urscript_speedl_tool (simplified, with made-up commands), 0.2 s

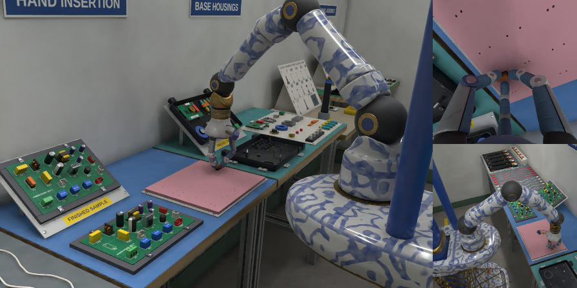R 31 486 1291, 0 100 0, -100 0 1, 15, tips 0 -15 147, 14 8 147, -14 8 147. Base. Camera 510, 2 31 95, 100 -5 0

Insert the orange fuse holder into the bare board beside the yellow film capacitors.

speedl(in_tool([0.004, 0.000, 0.026, 0.00, 0.00, 0.00]), a=5)
rq_move(255)
set_thumb([0.000, 0.010, 0.000])
set_index([-0.010, -0.005, 0.000])
set_middle([0.012, -0.010, 0.001])
set_base([0.000, 0.000, 0.00])
